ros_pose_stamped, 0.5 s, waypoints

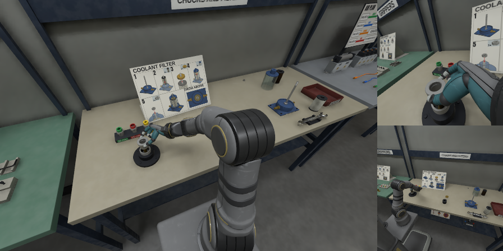R 461 159 106, -13 83 -55, 99 15 0, 27, tips 12 12 105, 12 64 105, 6 38 53. Base. Camera 15 129 608, 65 -26 -71, -37 -93 0
pose: {position: {x: 0.4614, y: 0.1587, z: 0.1063}, orientation: {x: -0.574, y: -0.666, z: -0.309, w: 0.362}}
gripper: {position: 0.0270}
thumb: {thumb_x: 0.0124, thumb_y: 0.0116, thumb_z: 0.1046}
index: {index_x: 0.0119, index_y: 0.0642, index_z: 0.1051}
middle: {middle_x: 0.0057, middle_y: 0.0381, middle_z: 0.0526}
base: {forward: 0.0000, left: 0.0000, turn_left: 0.000}

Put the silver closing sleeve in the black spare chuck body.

pose: {position: {x: 0.4613, y: 0.1600, z: 0.0951}, orientation: {x: -0.568, y: -0.667, z: -0.320, w: 0.361}}
gripper: {position: 0.0118}
thumb: {thumb_x: 0.0149, thumb_y: 0.0375, thumb_z: 0.0984}
index: {index_x: 0.0160, index_y: 0.0398, index_z: 0.0982}
middle: {middle_x: 0.0057, middle_y: 0.0381, middle_z: 0.0525}
base: {forward: 0.0000, left: 0.0002, turn_left: 0.000}
